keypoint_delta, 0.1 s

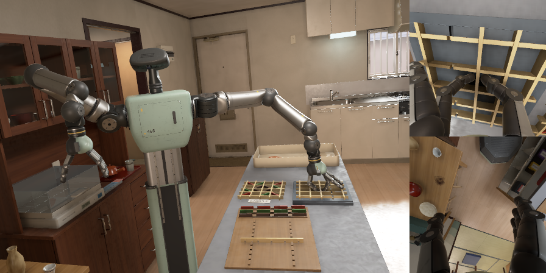R -473 330 1136, 0 100 0, 97 0 23, 126, tips 0 -75 145, 23 74 147, 0 74 147, -23 74 147. L 507 648 1541, 13 99 -4, -95 13 27, 11, tips 0 15 144, 23 -99 133, 0 -13 146, -23 -102 129. Base. Camera 687, -2 20 98, 99 11 0

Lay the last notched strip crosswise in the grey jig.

R500500500500500500500500500 L499486499496501501504500498t500500500i500496496m500500500r500500500 B500500500
